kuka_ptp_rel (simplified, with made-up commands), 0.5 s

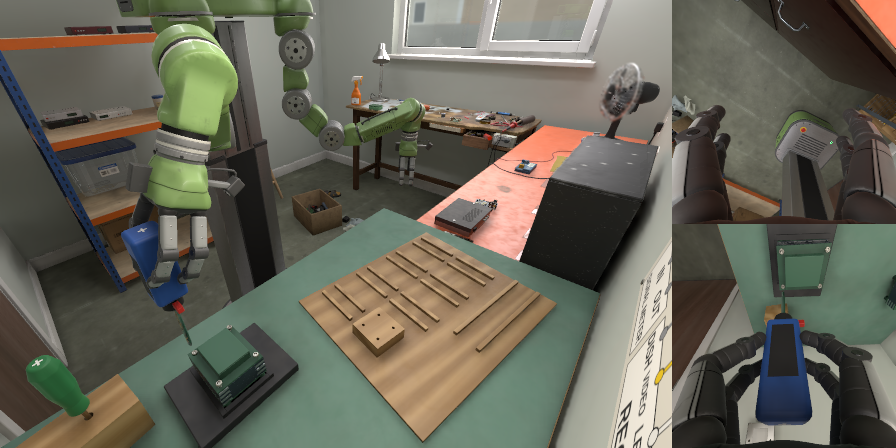R joints 33 20 75 27 101 140 91, 482 -582 1112, -7 -43 -90, 99 -16 0, 35, tips 18 -26 146, 18 25 145, -18 26 146, -18 -26 146. L joints 35 -6 38 80 59 -146 140, 411 423 851, -1 0 -100, 44 -90 0, 126, tips 18 74 147, 18 -74 147, -18 -74 147, -18 74 147. Torso joints 728. Base. Camera 862 -712 1378, -49 69 -54, 83 56 -3

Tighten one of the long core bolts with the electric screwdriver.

R: PTP_REL {A1 0.33, A2 -0.95, A3 -2.22, A4 1.91, A5 1.88, A6 -1.41, A7 1.46}
R: GRIP(20.6)
